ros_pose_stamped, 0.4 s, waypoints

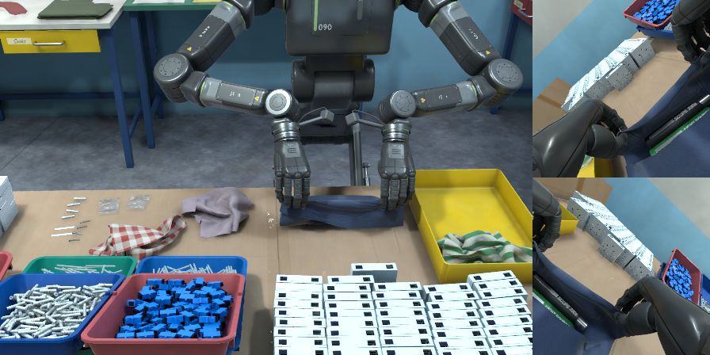R 509 -135 77, 16 2 -99, 98 13 16, 0, tips 15 42 123, 21 54 125, 4 53 124, -13 49 122, -27 52 109. L 503 64 66, 16 -2 -99, -98 13 -16, 0, tips 16 -45 121, 21 -59 125, 4 -57 124, -12 -55 122, -28 -57 109. Base. Camera 1562 -225 808, -85 1 -53, 2 100 -1
right_pose: {position: {x: 0.5088, y: -0.1351, z: 0.0774}, orientation: {x: 0.656, y: 0.751, z: 0.061, w: 0.053}}
right_gripper: {position: 0.0000}
right_thumb: {thumb_x: 0.0149, thumb_y: 0.0425, thumb_z: 0.1235}
right_index: {index_x: 0.0210, index_y: 0.0543, index_z: 0.1254}
right_middle: {middle_x: 0.0043, middle_y: 0.0534, middle_z: 0.1244}
right_ring: {ring_x: -0.0125, ring_y: 0.0495, ring_z: 0.1217}
right_little: {little_x: -0.0273, little_y: 0.0517, little_z: 0.1088}
left_pose: {position: {x: 0.5030, y: 0.0638, z: 0.0662}, orientation: {x: -0.656, y: 0.751, z: -0.060, w: 0.051}}
left_gripper: {position: 0.0000}
left_thumb: {thumb_x: 0.0160, thumb_y: -0.0454, thumb_z: 0.1214}
left_index: {index_x: 0.0205, index_y: -0.0589, index_z: 0.1248}
left_middle: {middle_x: 0.0039, middle_y: -0.0574, middle_z: 0.1238}
left_ring: {ring_x: -0.0124, ring_y: -0.0546, ring_z: 0.1217}
left_little: {little_x: -0.0275, little_y: -0.0567, little_z: 0.1094}
base: {forward: 0.0000, left: 0.0000, turn_left: 0.000}

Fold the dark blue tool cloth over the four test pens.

right_pose: {position: {x: 0.4888, y: -0.1347, z: 0.0874}, orientation: {x: 0.654, y: 0.749, z: 0.078, w: 0.069}}
right_thumb: {thumb_x: 0.0171, thumb_y: 0.0573, thumb_z: 0.1176}
right_index: {index_x: 0.0202, index_y: 0.0443, index_z: 0.1215}
right_middle: {middle_x: 0.0047, middle_y: 0.0513, middle_z: 0.1231}
right_ring: {ring_x: -0.0125, ring_y: 0.0494, ring_z: 0.1217}
right_little: {little_x: -0.0271, little_y: 0.0526, little_z: 0.1088}
left_pose: {position: {x: 0.4870, y: 0.0642, z: 0.0742}, orientation: {x: -0.654, y: 0.749, z: -0.081, w: 0.070}}
left_gripper: {position: 0.0009}
left_thumb: {thumb_x: 0.0164, thumb_y: -0.0529, thumb_z: 0.1184}
left_index: {index_x: 0.0202, index_y: -0.0505, index_z: 0.1218}
left_middle: {middle_x: 0.0040, middle_y: -0.0566, middle_z: 0.1236}
left_little: {little_x: -0.0274, little_y: -0.0575, little_z: 0.1094}
base: {forward: -0.0002, left: 0.0004, turn_left: 0.000}
